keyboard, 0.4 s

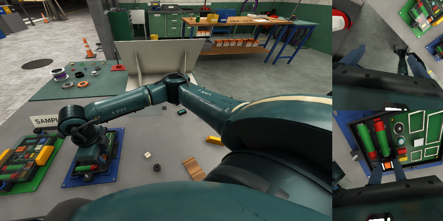R -234 444 210, 1 100 0, -11 0 99, 29. L -568 241 -16, 0 100 0, 80 0 60, 110. Base. Head -37 44. Camera 479, 0 69 72, 100 0 0

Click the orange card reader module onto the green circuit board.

R> d18 r42 w24 q1
